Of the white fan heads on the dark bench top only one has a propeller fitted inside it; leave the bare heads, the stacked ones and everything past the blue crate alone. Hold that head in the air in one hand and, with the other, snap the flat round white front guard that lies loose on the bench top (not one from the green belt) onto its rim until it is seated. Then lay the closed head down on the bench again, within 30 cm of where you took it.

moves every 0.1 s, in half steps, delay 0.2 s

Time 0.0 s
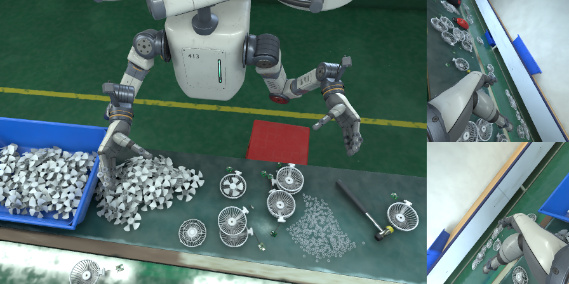C559 R441676331562516423422515439096t515488623i521606624m504606625r487607622l472604602e406722410 L577689358445507416417479552096t515512623i521394624m504394625r487393622l472396602e556736440

hold
R500494500 L500496500
R500482500e500482500 L500482500e500482500
R500468500e499466504 L500466500e498464500
R500456500e500456500 L500454500e502456500
R500448500e499452490 L500448500e513454496
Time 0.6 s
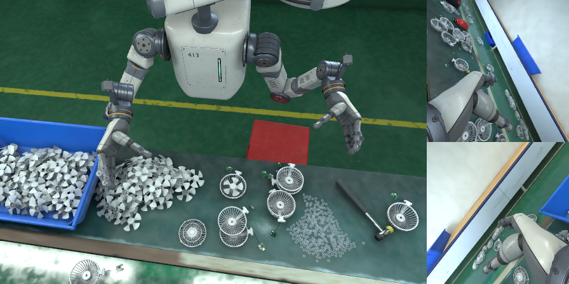C559 R441671331562516423422515439096t515488623i521606624m504606625r487607622l472604602e406718410 L577683358445507417417479552096t515512623i521394624m504394625r487393622l472396602e556733440

R500452500e501454492 L500452500e509456497
R500458500e500460500 L500458500e500460500
R500458500e500458500 L500460500e498460500
R500460500e500460502 L500460500e498460500
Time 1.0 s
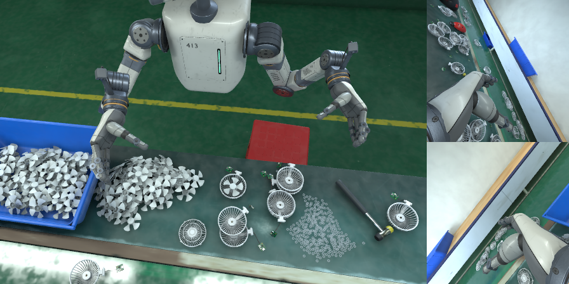C559 R441660331563516424422515439096t515488623i521606624m504606625r487607622l472604602e406708409 L577673358445507416417479552096t515512623i521394624m504394625r487393622l472396602e558723440

R500464500e499462504 L500464500e494462501
R500472500e500468512 L500472500e485464506
R500488500 Le487480504
hold
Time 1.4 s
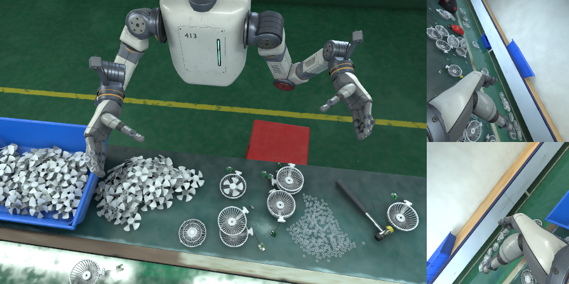C559 R441653331562516423422515439096t515488623i521606624m504606625r487607622l472604602e406700410 L577666358445507416417479552096t515512623i521394624m504394625r487393622l472396602e556715440

hold
hold
hold
R499488496490500501500 L492512487503504494500
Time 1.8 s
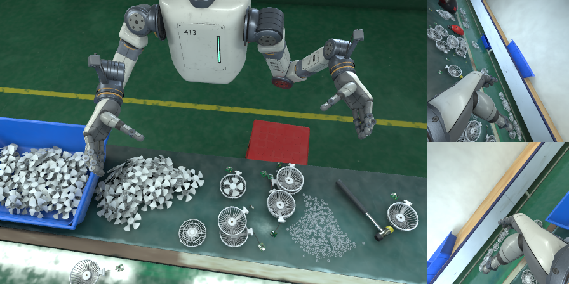C559 R441654331562516423422515439096t515488623i521606624m504606625r487607622l472604602e406700410 L577666358445507417417479552096t515512623i521394624m504394625r487393622l472396602e556714440

R496476489480498501500 L482526471504508488500
R495466481473498502500 L476540460507512483500
R495458479467498501500 L469550453509514479500
R495456479463498503500 L465554450509514477500
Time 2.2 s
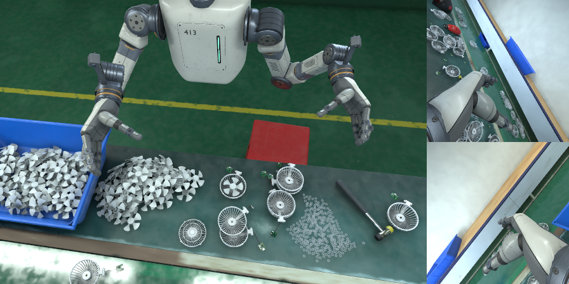C559 R440649329563507423422506437096t515488623i521606624m504606625r487607622l472604602e407701411 L573672352442514420419483556096t515512623i521394624m504394625r487393622l472396602e555714440

R493456479463498503500 L458556455509514477500
R493456481463498503500 L451558462511514477500e502498512
R494458485464498501500 L446558472511516479500e511492524
R494460489464498501500 L442558481509516479500e501496520
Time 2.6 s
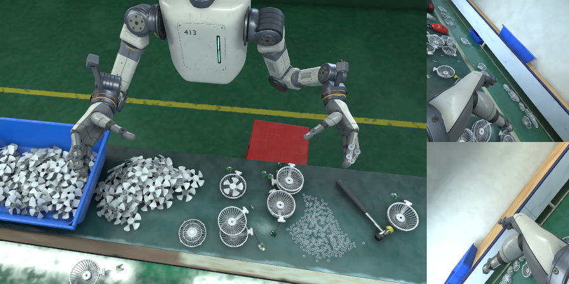C559 R439637324565485425424485437096t515488623i521606624m504606625r487607622l472604602e410703412 L563686342436532430425493565096t515512623i521394624m504394625r487393622l472396602e554715440

R493462491463498503500 L439556487509514479500e491500517
R493464495463498503500 L437554491509512479500e503494521
R494464499464498501500 L434556492509514481500e504494517
R495468503464498501500 L436554495509514481500e493500507
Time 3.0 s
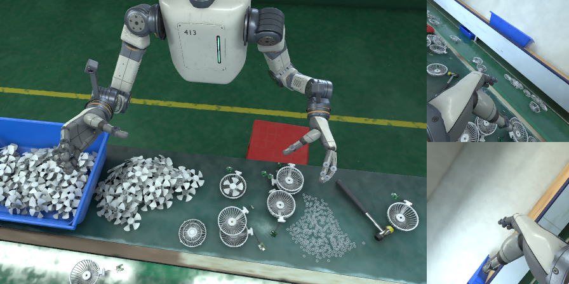C559 R438628322566466433425467443096t515488623i521606624m504606625r487607622l472604602e413704411 L549699340436547440431500573096t515512623i521394624m504394625r487393622l472396602e554714444

R497470506463498503500 L436552497509514481500e495500505
R495472509463498503500 L437552503509514481500e505496509
R496474514464498501500 L438550507509512481500e497500508
R495476518464498501500 L439546513509512483500e491500509
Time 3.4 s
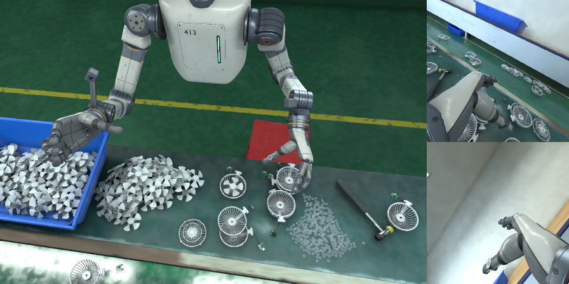C559 R437622324568452444426453451096t515488623i521606624m504606625r487607622l472604602e416704408 L537710340437558449439503579096t515512623i521394624m504394625r487393622l472396602e554713446

R495480518463498503500 L440540519508512485500e501496510
R495486519463498503500 L444538524506512485500e498496514
R495490521465498503500 L448536527506510485500e498498514
R494492523463498503500 L450536527506510487500e502496512
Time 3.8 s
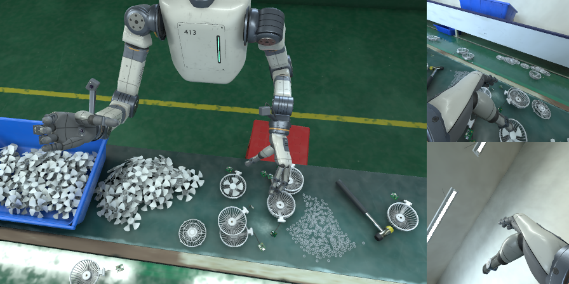C559 R436618328569440460428441465096t515488623i521606624m504606625r487607622l472604602e419704405 L524720344441568458447506584096t515512623i521394624m504394625r487393622l472396602e552713448

R494496525463498503500 L454536525506508489500e496496512
R494500525463498503500 L458540522505506491500e501496510
R494504527464496501500 L465540519503506494500e501496510
R496506530464496501500e496486483 L476538515503504496500e494498511
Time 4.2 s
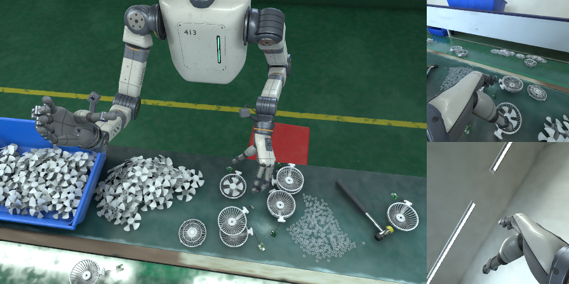C559 R435617334571433478429432482096t515488623i521606624m504606625r487607622l472604602e421702401 L514728350445575464452507588096t515512623i521394624m504394625r487393622l472396602e552712451

R495508532465498503500e492482485 L483530508e497498508
R493510531465498503500 L491516505500500500500e504498503
R496510528467498503500 L498506502e504498501
R497506522473498502500
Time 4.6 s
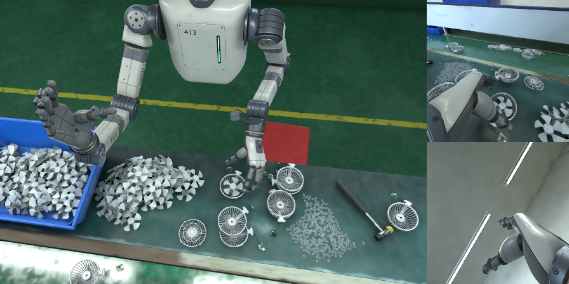C559 R434618341572431497430428499096t515488623i521606624m504606625r487607622l472604602e421698397 L510735352446577465454507588096t515512623i521394624m504394625r487393622l472396602e552712453

R498504516482498501500
R499502508490498501500e493492495
hold
R498500500
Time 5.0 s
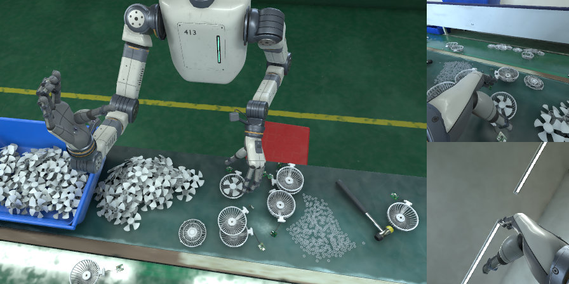C559 R433620345573432508431428509096t515488623i521606624m504606625r487607622l472604602e421696395 L510735352446577465454507588096t515512623i521394624m504394625r487393622l472396602e552712453

hold
R500500500
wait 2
L495520495
L490538488
L488544486e496504489
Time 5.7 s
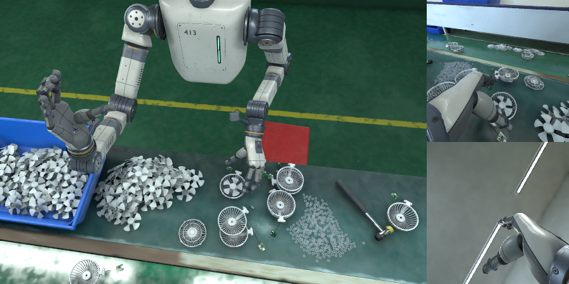C559 R433619345573432509431428509096t515488623i521606624m504606625r487607622l472604602e421695395 L509736352446577465454507588096t515512623i521394624m504394625r487393622l472396602e551712452

L490542488e506504485
L491538491e502504488
L493530495e495504493
L492524497e497502495
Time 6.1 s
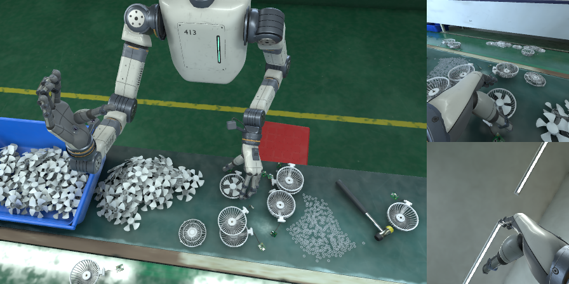C559 R433620345573432509431428509096t515488623i521606624m504606625r487607622l472604602e421695395 L507745349446577465454507588096t515512623i521394624m504394625r487393622l472396602e551713450

L494520497e501502494
hold
L500504500
hold
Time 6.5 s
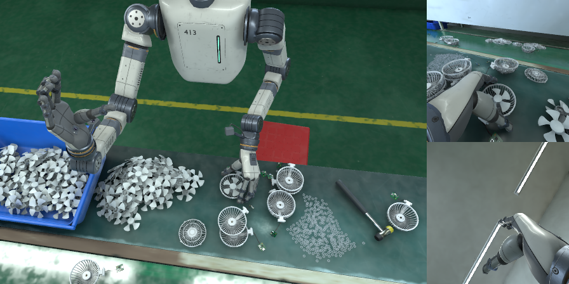C559 R433619345573432509431428509096t515488623i521606624m504606625r487607622l472604602e421695395 L506749348446576465454508588096t515512623i521394624m504394625r488393621l472396602e550713449

Lt500489501i500511501m500512500r499512500l500509505
hold
Lt500487501i500513501m500512500r499513500l501509504
L500502502502500502500t500502500i500498500m500512500r499514501l501509503
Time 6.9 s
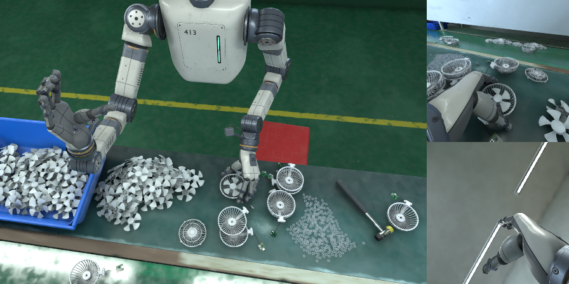C559 R433619345573432509431428509096t515488623i521606624m504606625r487607622l472604602e421695395 L506749348446576465454508588084t515503624i521403625m504404625r489400621l472403606e550713449

Lt500494501i500503501m500501500r499509501l500504501
Lt500482501i500509501m500501500r499506501l500501501
Lt501466500i499516501m500503500r499501500
Lt501468499i499517501m500507500r499502500
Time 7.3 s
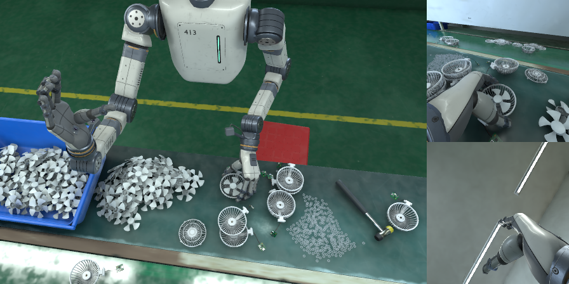C559 R433619345573432509431428509096t515488623i521606624m504606625r487607622l472604602e421695395 L506749348446576465454508588079t515499625i521404626m504406625r489406621l472408608e551713449

Lt502472498i499520500m501511499r499505500l500502501
Lt501475498i499522500m501513499r498506501
hold
Li499521501
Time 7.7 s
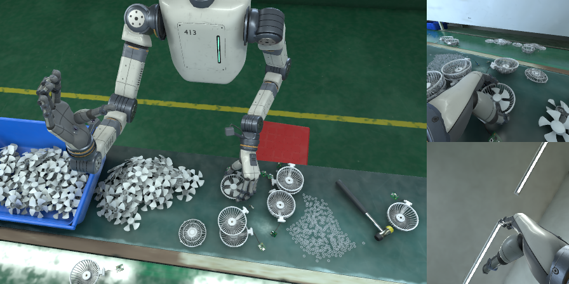C559 R433619345573432509431428509096t515488623i521606624m504606625r487607622l472604602e421695395 L506749348446576465454508588075t515495624i522404625m504406625r489406621l472409609e551713449

hold
Lt502472499i499519501m501510499
hold
L498492502
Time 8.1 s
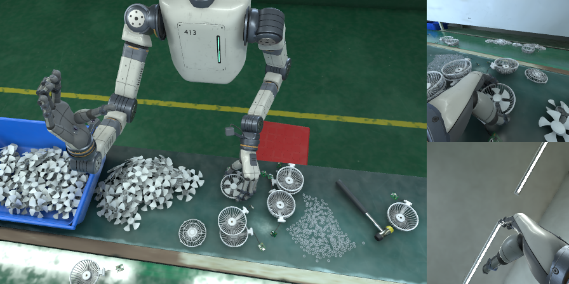C559 R433619345573432509431428509096t515488623i521606624m504606625r487607622l472604602e421695395 L506749348446576465454508588076t515497624i522405625m504407625r489406621l472410609e551713449

L498466502
L500438498
L501422492499502504500
L504416486497506508500
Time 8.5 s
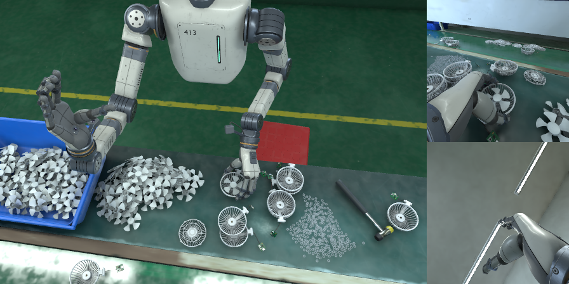C559 R433619345573432509431428509096t515488623i521606624m504606625r487607622l472604602e421695395 L506742348445576465454507588076t515497624i522405625m504406625r487411622l472410609e552713448

L506414477494510511500
L507414467491514517500
L508414457490516525500e564482435
L504414456490518527500
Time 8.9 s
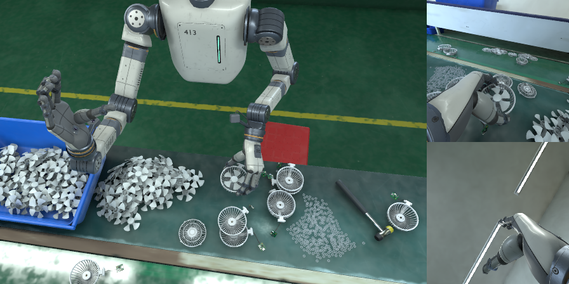C559 R433619345573432509431428509096t515488623i521606624m504606625r487607622l472604602e421695395 L507721342435568467460507592076t516497624i522405625m504406625r487411622l472410609e560713439

L496410459490518525500
L482408469491516523500
L473406480491514519500
L466406487491512517500
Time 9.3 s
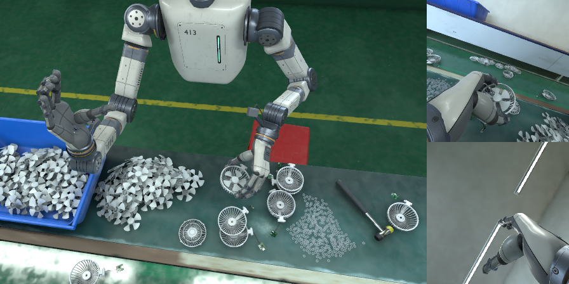C559 R433619345573432509431428509096t515488623i521606624m504606625r487607622l472604602e421695395 L505703335421554471470507595076t516497624i522405625m504406625r487411622l472410609e570708424

L461406490494510515500t501473499
L461408492496510514500
L461408492494510513500
L461406492494510515500
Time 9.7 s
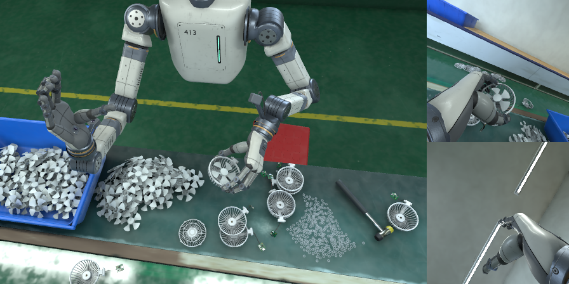C559 R433619345573432509431428509096t515488623i521606624m504606625r487607622l472604602e421695395 L496679332413542476478509597076t515497624i522405625m504406625r487411622l472410609e567707409

L458408494494510515500
L456406497494510515500
L453410501494510513500
L448410506494512515500
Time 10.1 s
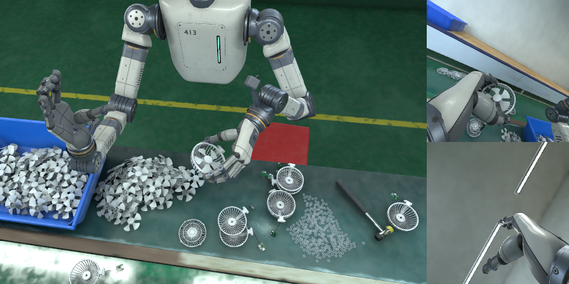C559 R433619345573432509431428509096t515488623i521606624m504606625r487607622l472604602e421695395 L486659331407531481484511598076t515497624i522405625m504406625r487411622l472410609e560703393

L446414510494512515500
L443418514494512515500
L443418516493510517500
L443418518491510517500
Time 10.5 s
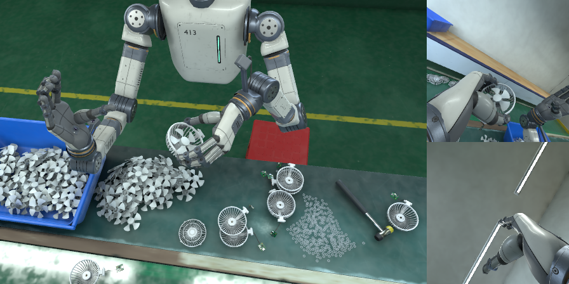C559 R433619345573432509431428509096t515488623i521606624m504606625r487607622l472604602e421695395 L475642333403522488491514599076t515497624i522405625m504406625r487411622l472410609e548696379

L443420518492510515500e449458460
L442422520494510513500e472444459
L442428522496508512500e488434460
L442432526497506510500e485430463
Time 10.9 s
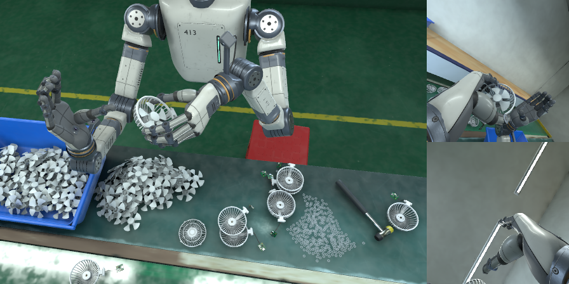C559 R433619345572432509431428509096t515488623i521606624m504606625r487607622l472604602e421695395 L463624337401510494496519598076t515497624i522405625m504406625r487411622l472410609e538686370

L441440530e487422466
L447452531500502502500e490426472
L460464524e495440481
L475476517e491458491
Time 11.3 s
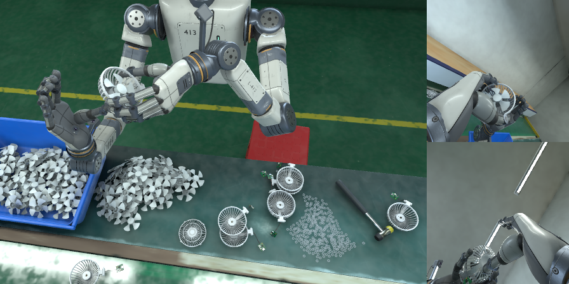C559 R433620345572432509431428509096t515488623i521606624m504606625r487607622l472604602e421696395 L450611344400506497499520598076t515497624i522405625m504406625r487411622l472410609e535670363

L489490506e499480496
L498500502e498498500
Le500502500
hold
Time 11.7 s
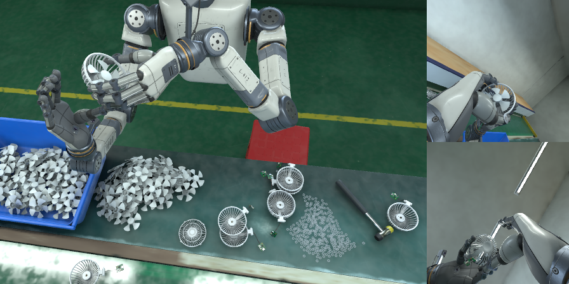C559 R433620345573432509431428509096t515488623i521606624m504606625r487607622l472604602e421696395 L446607346400505497498520598076t515497624i522405625m504406625r487411622l472410609e535664361

hold
hold
hold
hold
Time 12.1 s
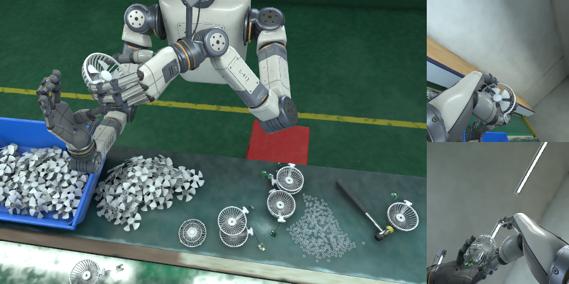C559 R433619345573432509431428509096t515488623i521606624m504606625r487607622l472604602e421696395 L447607346400505497499520598076t515497624i522405625m504406625r487411622l472410609e535665361

R519488505501504504500
R539476508505508507500
R547472509505508507500
R542476506505506505500 Li498520501
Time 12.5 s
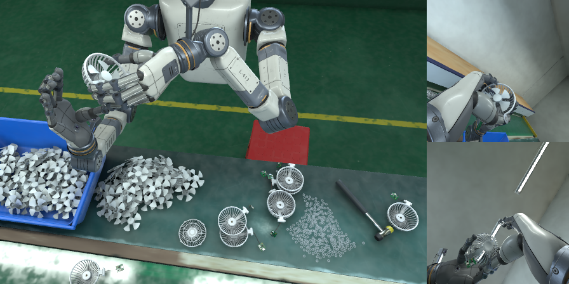C559 R437617346575434505433426510096t515488623i521606624m504606625r487607622l472604602e421696395 L447607346400505497499520598076t515497624i522405625m504406625r487411622l472410609e535665361

R534478503503504505500
R526480502
R520482501e497492495
R518486501e494492497
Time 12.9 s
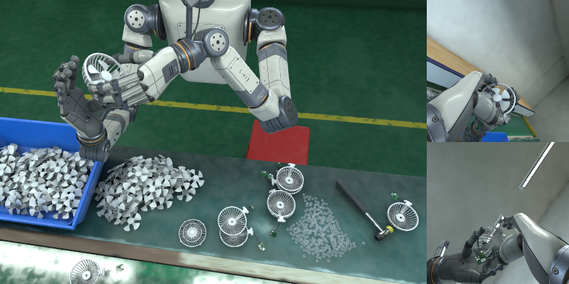C559 R445611347577436502436424510096t515488623i521606624m504606625r487607622l472604602e422696395 L447607346400505497499520598076t515497624i521405625m504406625r487411622l472410609e535665361

hold
R504498501
hold
Rt500511501i500489501m500488500r500488500l500491504
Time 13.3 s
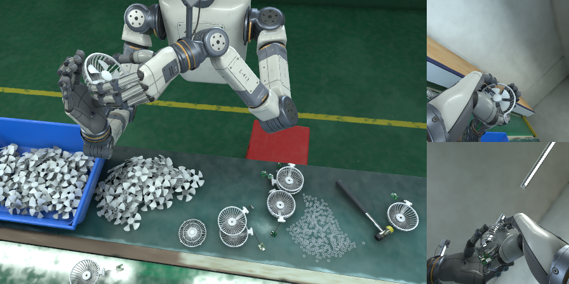C559 R447610347577436502436424510096t515488623i521606624m504606625r487607622l472604602e422695394 L447607346400505497499520598076t515497624i521405625m504406625r487411622l472410609e535665362

hold
Rt500512501i500487501m500488500r500489500l500493504
R500500500t500512500i500502500m500501500r500489500l501494503
Rt500509500r500488500l501486503
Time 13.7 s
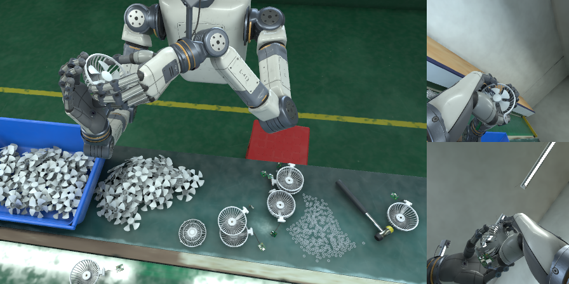C559 R447610347577436502436424510082t515499624i521596625m504596625r488594622l472596606e422695394 L447608346400506497499520598076t514497624i521405625m504406625r487411622l472410609e535665362

Rt500520500i499487501m500494500r500498500l500496502
Rt501539496i499474501m500484499r501496500l500501500
Rt503555488i499466499m500479498r501493500
Rr501492500
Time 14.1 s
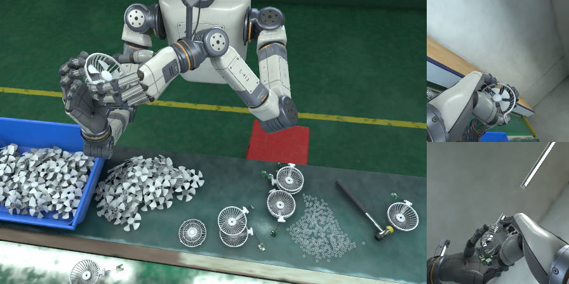C559 R447610347577436502436424510079t516502624i521597625m504597625r487591622l472590609e422695394 L447608346400505497499520598076t515497624i521405625m504406625r487411622l472410609e535665362

Rt503555486i499467498m501480498r501492500l500499500
hold
Rr501492500
hold
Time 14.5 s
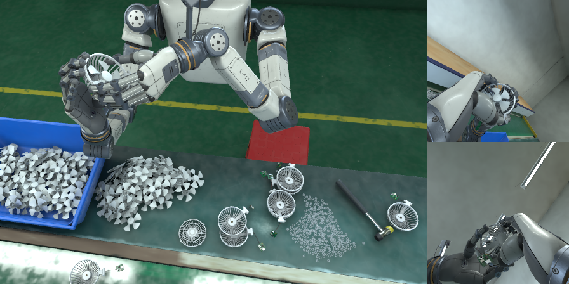C559 R447610347577436502436424510078t516503625i522596625m504596625r487590622l472591608e422695394 L447607346400505497499520598076t515497624i521405625m504406625r487411622l472410609e535665362

Lt500486500i499510501m501505500
Lt499500500i500501500m500501500
Lt500502500i500498500m500498500r500498500l500498499
Lt500504500i500496500m500496500r500495500l500496498
Lt500511499i500491499m500490500r500486500l500488495
Lt501515498i500490499m500488500r500487500l500488495
Lt501512498i500494499m500492500r501489499
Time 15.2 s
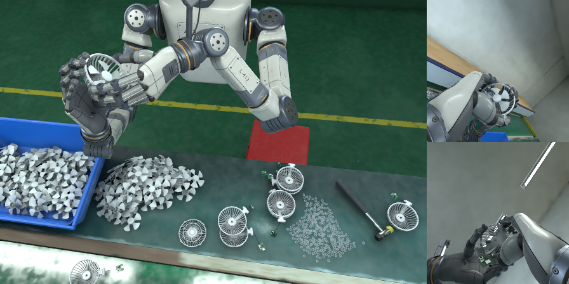C559 R447610347577436502436424510078t516503625i522596625m504596625r487590622l472591608e422695394 L447607346400505497499520598092t515505624i521397624m503399625r487402622l473405607e535664362

Lt500504499i500499500r501494499l499493496
Li500502501
Lr500498500
hold
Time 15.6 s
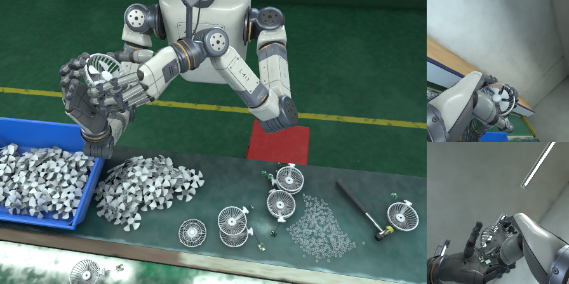C559 R447610347577436502436424510078t516503625i522596625m504596625r487590622l472591608e422695394 L447607346400505497499520598096t515513623i521394624m503394625r488394621l472396602e535665362

hold
hold
Rt501555486m501480499r502492500 Ll500501501
hold
Ll500500501
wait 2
